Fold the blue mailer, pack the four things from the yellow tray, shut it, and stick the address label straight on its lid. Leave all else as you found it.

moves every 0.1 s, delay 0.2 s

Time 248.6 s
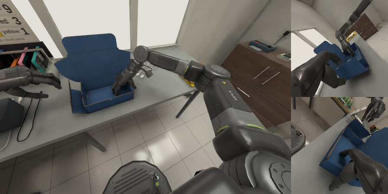C552 R482607345501600505410503456096t515488623i524606624m506606625r490540566l478539559e572560324 L418577314529588537425545452047t515484624i524422625m506422625r490460566l479461560e369565214 E476540

L505541507510506486500
L510536509510506487500e510535504
L518528511508506489500
L523519512506505491500
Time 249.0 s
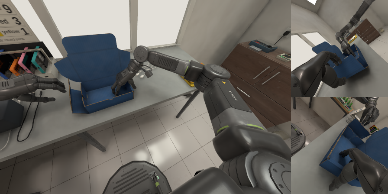C552 R482607345501600505410503456096t515488623i524606624m506606625r490540566l478539559e572560324 L419585316540581542428557459047t515484624i524422625m506422625r490460566l479461560e371573213 E476540

L526510512504505494500i500500501
L526504511503504496500
L525499511502503497500
L523496510501502499500
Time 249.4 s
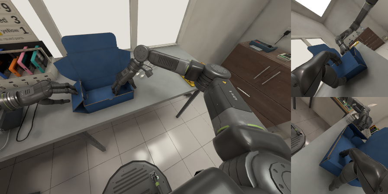C552 R482607345501600505410503456096t515488623i524606624m506606625r490540566l478539559e572559324 L427593320553572545434568469047t515484624i524422625m506422625r490460566l479461560e375583218 E476540

L520498509498502504500
L517502507495502509500e498485517
L513506506492502514500
L510506505491501517500t500499501
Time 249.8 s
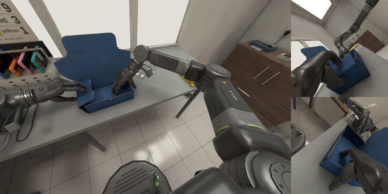C552 R482607345501600505410503456096t515488623i524606624m506606625r490540566l478539559e572559324 L435592324556571544434569473048t515485624i524422626m506422625r490460566l479461560e378585224 E476540

L508506504490501519500
L507505503490501519500i500500499
L505504502492501514500t501498500
L504502501495500509500
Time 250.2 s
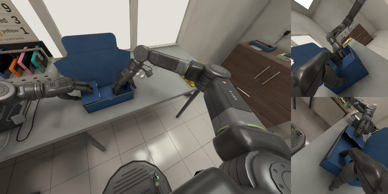C552 R482607345501600505410503456096t515488623i524606624m506606625r490540566l478539559e572559324 L439595325541585535421551467048t515485625i524422626m506422625r490460566l479461560e377576230 E476540

hold
hold
hold
L501501499m500503500
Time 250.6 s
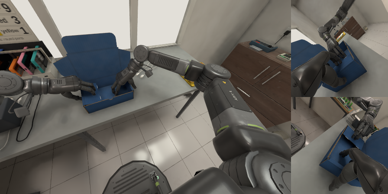C552 R482607345501600505410503456096t515488623i524606624m506606625r490540566l478539559e572559324 L439597326528592528414537464048t515485625i524422625m506422625r490460566l479461560e377571235 E476540

L501502500500500501500t500499500m500509500
L499504500498499504500t501492499i500503500m500503499
L498505501496499508500t501491499r500500499l500500499
L497505502494498511500t501490499i499504500m500501499r500500498l500500498
